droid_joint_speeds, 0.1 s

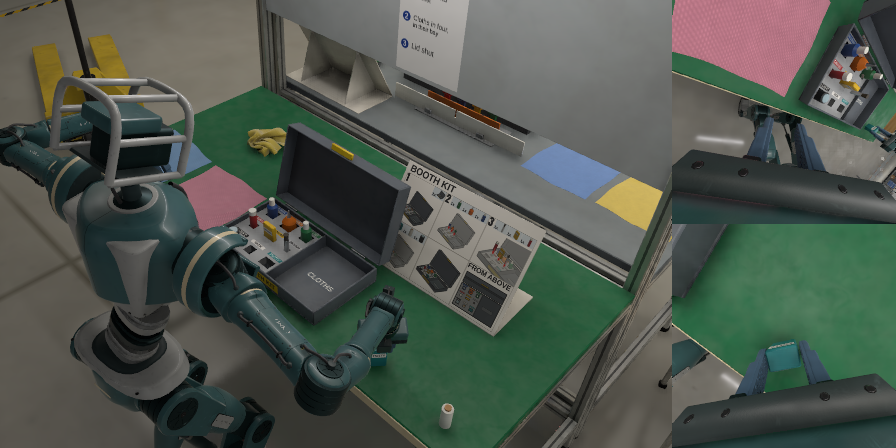R joints 105 105 -125 117 -94 60 -31, 317 -438 851, 21 19 -96, 68 -74 0, 42. L joints 125 95 -123 119 -68 78 -148, 342 337 984, 7 -47 -88, 14 -87 47, 30. Torso joints 391. Base. Camera -535 -973 2094, 60 47 -65, 63 -78 1

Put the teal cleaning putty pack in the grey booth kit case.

[0.00, 0.00, 0.00, 0.00, 0.00, 0.00, 0.00, 0.67, 0.00, 0.00, 0.00, 0.00, 0.00, 0.00, 0.00, 0.73, 0.000, 0.000, 0.000, 0.00]
